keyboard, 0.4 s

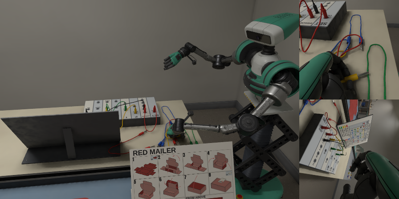R 101 651 1642, -77 59 23, -29 -2 -96, 18, tips 17 24 107, 17 70 108, 6 43 74, -10 40 66, -21 39 59. L 185 924 1247, 43 87 25, 60 -7 -80, 2, tips 18 -34 106, 18 -57 108, 6 -44 72, -10 -40 64, -21 -39 58. Base. Camera 924, 0 48 88, 100 0 0

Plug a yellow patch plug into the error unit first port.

R> x1 L> a2 r52 s1 k1 e2 j8 x2 thumb -1 4 3 index -1 -4 3 middle 0 0 -3 ring 0 0 -4 little 0 0 -3
